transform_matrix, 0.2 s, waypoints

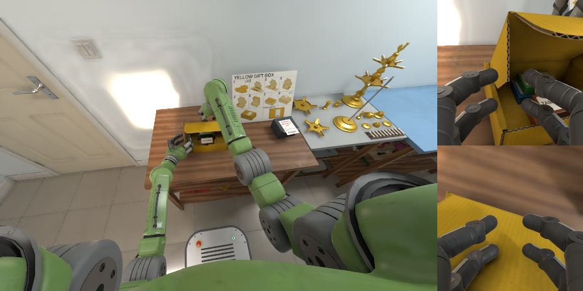R 689 -40 957, 42 12 -90, 29 -96 0, 26, tips 18 -20 147, 18 21 147, -18 21 147, -18 -21 147. L 597 98 900, 91 -35 -24, -34 -94 10, 26, tips 18 21 147, 18 -21 147, -18 -21 146, -18 21 147. Base. Head -8 55. Camera 105 -10 1514, 57 -8 -82, -14 -99 0
right matrix: 0.862 0.287 0.418 0.689 0.260 -0.958 0.121 -0.040 0.435 0.004 -0.901 0.957; gripper: 0.026; thumb: 0.018 -0.020 0.147; index: 0.018 0.021 0.147; middle: -0.018 0.021 0.147; ring: -0.018 -0.021 0.147
left matrix: 0.257 -0.339 0.905 0.597 0.011 -0.936 -0.353 0.098 0.966 0.101 -0.236 0.900; gripper: 0.026; thumb: 0.018 0.021 0.147; index: 0.018 -0.021 0.147; middle: -0.018 -0.021 0.146; ring: -0.018 0.021 0.147
base: 0.000 0.000 0.000
head: -0.141 0.959

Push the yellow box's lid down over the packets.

right matrix: 0.862 0.287 0.418 0.688 0.261 -0.958 0.120 -0.040 0.435 0.006 -0.901 0.957; thumb: 0.018 -0.021 0.146; index: 0.018 0.022 0.146
left matrix: 0.217 -0.529 0.820 0.570 -0.050 -0.845 -0.532 0.098 0.975 0.074 -0.211 0.895; ring: -0.018 0.020 0.147
